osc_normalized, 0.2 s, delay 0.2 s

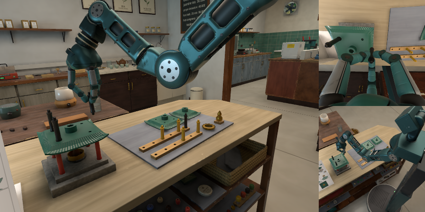R 597 -5 214, -1 0 -100, -83 -55 1, 9, tips 0 -14 152, 10 6 152, -11 6 152. Base. Camera 164 429 360, 40 -87 -30, -91 -40 -4

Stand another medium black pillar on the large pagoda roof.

[0.031, 0.018, -0.031, 0.000, 0.000, -0.007, 1.00, 0.000, 0.000, 0.000, 0.000, 0.000, 0.000, 0.000, 0.000, 0.000, 0.000, 0.000, 0.000]
